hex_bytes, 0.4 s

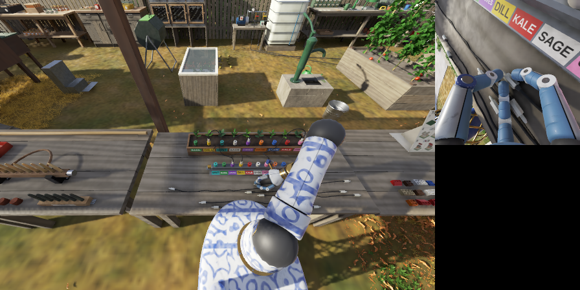R 241 809 361, -70 71 -2, 71 70 3, 14, tips 0 -16 146, 14 8 146, -13 0 144. Base. Head 0 51. Camera 826, 0 78 63, 100 0 0

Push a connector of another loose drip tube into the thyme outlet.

80081D8167F98137FEDCD80080080080980D8017E583E80E800800800800800
